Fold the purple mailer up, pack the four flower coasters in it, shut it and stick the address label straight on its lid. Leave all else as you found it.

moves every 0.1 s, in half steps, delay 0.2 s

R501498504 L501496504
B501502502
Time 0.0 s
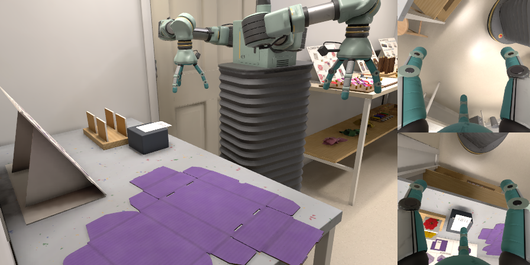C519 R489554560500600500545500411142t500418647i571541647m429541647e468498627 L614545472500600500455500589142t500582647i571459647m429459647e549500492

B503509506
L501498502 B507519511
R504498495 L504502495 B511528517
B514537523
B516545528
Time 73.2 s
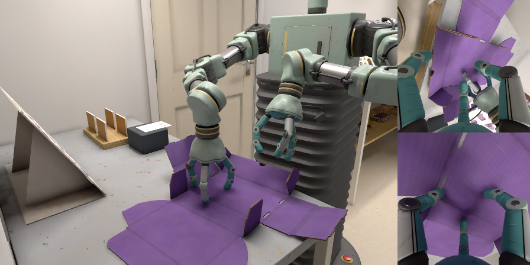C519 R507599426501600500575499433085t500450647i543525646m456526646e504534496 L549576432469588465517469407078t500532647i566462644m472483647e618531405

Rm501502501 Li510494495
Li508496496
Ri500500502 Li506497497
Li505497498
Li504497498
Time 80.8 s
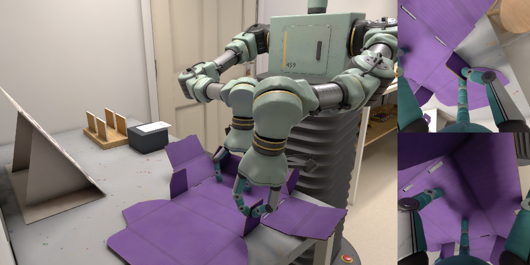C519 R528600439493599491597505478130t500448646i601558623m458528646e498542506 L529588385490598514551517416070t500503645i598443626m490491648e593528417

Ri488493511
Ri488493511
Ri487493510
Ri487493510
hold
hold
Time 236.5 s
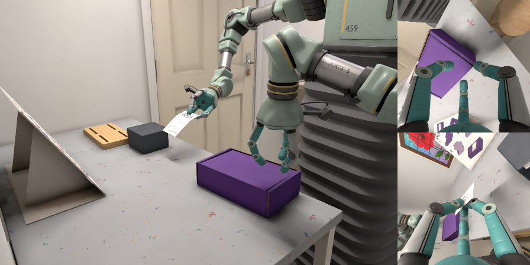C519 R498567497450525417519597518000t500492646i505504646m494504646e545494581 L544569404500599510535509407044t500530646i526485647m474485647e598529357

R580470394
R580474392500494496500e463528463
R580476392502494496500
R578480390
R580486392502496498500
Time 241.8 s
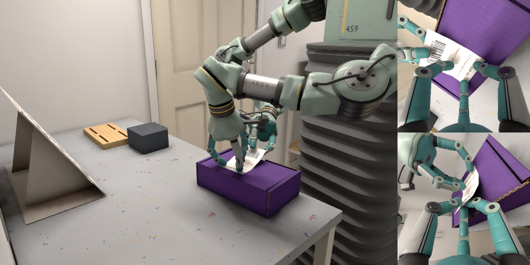C519 R539579445460529413522595522008t500488647i509506646m490506647e531527548 L524581430522595521526516405043t500529646i526485647m474486646e577529392

R504498502
R506498506
R510498510i500501500 Lm497498502
R514498514
R518496516i501500500 Lt500508503
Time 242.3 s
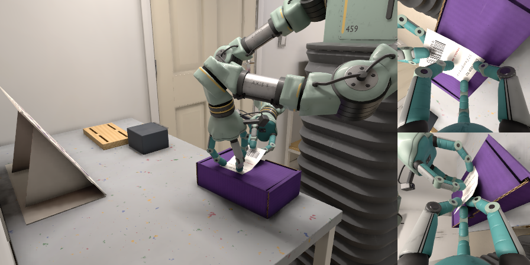C519 R540579446460530413522595522009t500488647i511506647m489506647e532527549 L524581430522595521526516405043t500529646i526485647m474486646e577529392

R522494517e504496510 Lm497497502
R526492519t500499500
R529488523
R524488521 Lt500508502m497497501
hold
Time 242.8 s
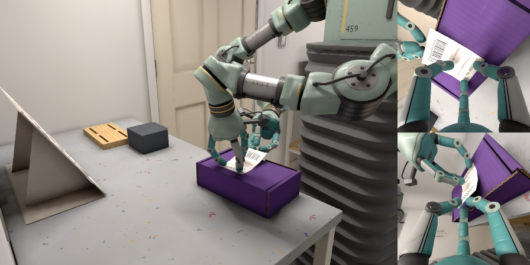C519 R543579449460529413522595522009t500487647i511506647m489506647e533527551 L524581430522595521526516405043t500529647i526485647m474486647e577528392

hold
hold
hold
Lm497497500
R508490504t500493500i506504500m493504500 L506508498496500502500
R518472514t500485500i513508500m486508500 L508508500490500510500t500509501m498498500
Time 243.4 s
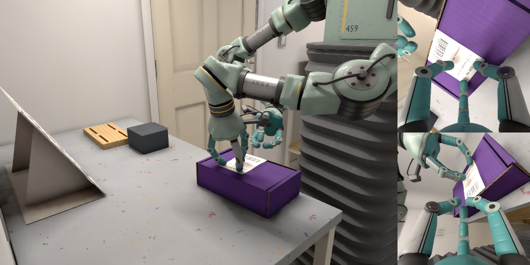C519 R546577452460530413522595522010t500487647i511506647m489506647e534527553 L524581430522595521526516405044t500529647i526485647m474485647e577528392

R515448532t500480500i518511500m482511500 L508510502482500520500
R491428552 L510512500477500527500
R462426569 L510512502475500527500m499500501
R438438573e512386588 L510512500475500527500t500501501i497502499m502502500
R428452572e522390582 L508506500478500521500t500495499i493504497m506505498
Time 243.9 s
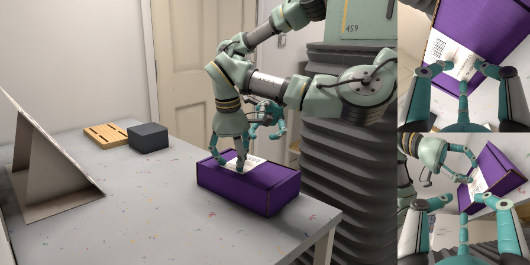C519 R545567460460530414522595522051t500466647i529517647m471517647e536517563 L524581431508599509524506403046t500531646i526485647m474483646e580532390

R422458570m499500500e534398575 L508494498t500492498i490506496m509507497
R435468559 L520484512i493504497m508506497
R461478537 L549480541500500502500t500502501i506497502m496498501e506506502
L565488557
L553504545m493496503
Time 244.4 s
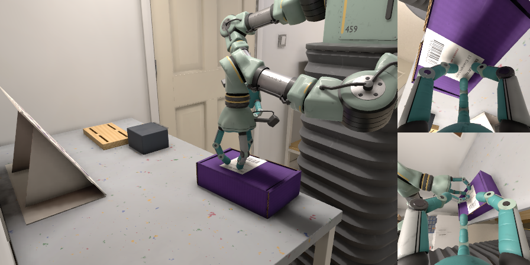C519 R530559474460530413522595522054t500465647i530518647m470517647e542497578 L527580433499600499524499403029t500525645i518490644m481489644e581533389

L526512521
L508516506
L504512500
L502506498
L502502494
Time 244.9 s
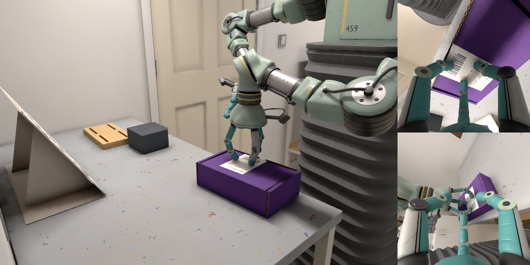C519 R530559474460530413522595522054t500465647i530518647m470517647e542497578 L533582439498600499524499403043t500529646i526485646m474485647e583536390

L494502488
L488502482
R502498500 L481502476
L479502474t500502501m497500501
L479502474m496500501
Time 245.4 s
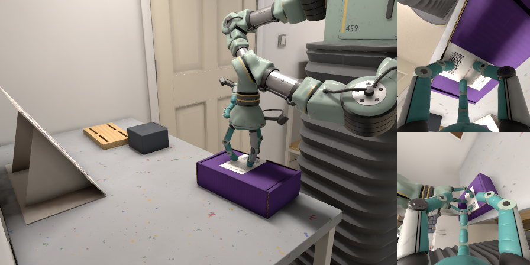C519 R530559474460529413522595522054t500465647i530518647m470517647e542497578 L531582437498600499524500403041t500529646i526485646m476485646e583536390

L479502474
L481502474t500503501m495500501
L483502478
L492502484t500504501m495499501
Lm495499501
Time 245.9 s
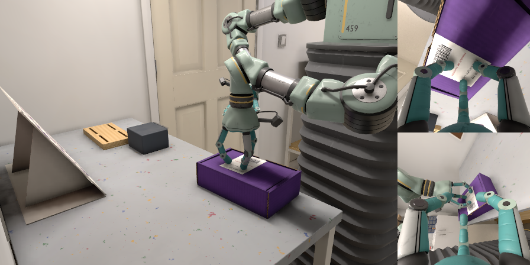C519 R530559475460530413522595522054t500465647i530518647m470517647e542497578 L527582433499600499524500403042t500528646i526485646m475485646e582534389

hold
Lt500504502
hold
Rt500493500i506503500m494504500 L502498494t500513501i507496500m488495501
Rt500490500i509505500m491505500 L500486494502498498500t500523500i513492500m481490500e494496504
Rt500491500 L500466496t500525500m480489500
L502442500t500512499m489493499
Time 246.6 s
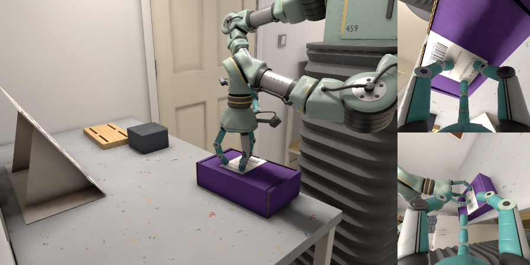C519 R530559475460530413522595522056t500464647i531518647m469518647e542497578 L526582432498600499524499403047t500531647i527485646m471485646e582534389

L516428488502498500500t500498500m501499500
L541428459504496502500t500493500m506502500
L562432431506492504500t500494500
L574436414506490504500m504502500e541466385
L578436412506488504500e547462389
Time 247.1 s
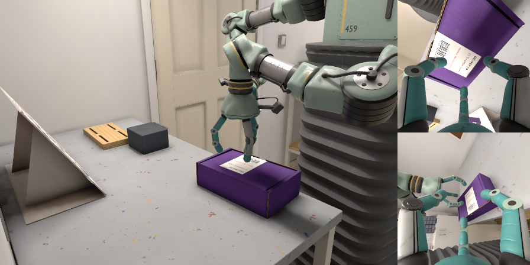C519 R530559475460529413522595522073t500455647i539522647m461522647e542497579 L529570428499600501526501403077t500547647i538478646m458476647e581526377

L578436412506488504500t500499500e554460395
L566446428506490502500e550464411
L541464455e531476447
L520484482
hold
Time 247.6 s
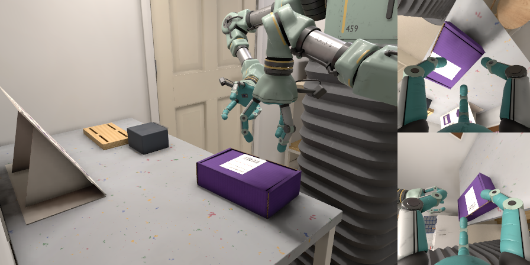C519 R530559474460530413522595522073t500455647i539522647m461522647e542497579 L544557411494600505534507406074t500545646i539478646m461478647e592519356

hold
hold
hold
hold
hold
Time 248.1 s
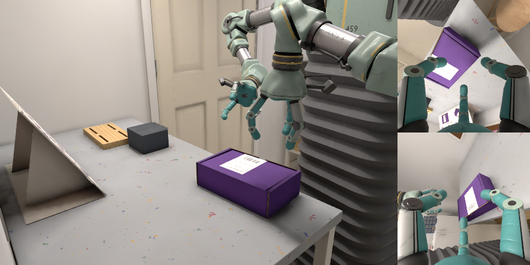C519 R530559475460530413522595522073t500455647i539522647m461522647e542497579 L545557410495600506534507406074t500545647i539478646m461478647e592518355

hold
L502498500
hold
hold
hold
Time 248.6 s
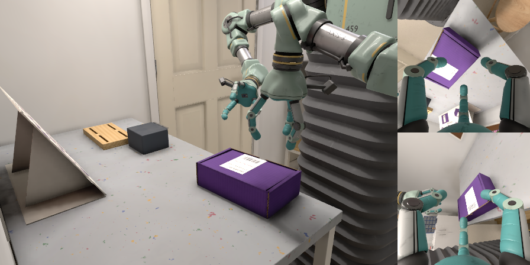C519 R530559475460530413522595522073t500455647i539522647m461522647e542497579 L545557409495600506534507406074t500545647i539478646m461478647e592518355

hold
hold
hold
hold
hold
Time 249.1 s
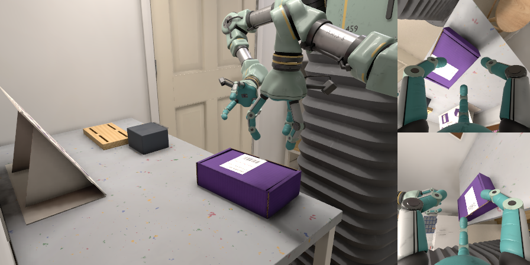C519 R530559475460530413522595522073t500455647i539522647m461522647e542497579 L545557409495600506534507406074t500545647i539478646m461478647e592518355

done
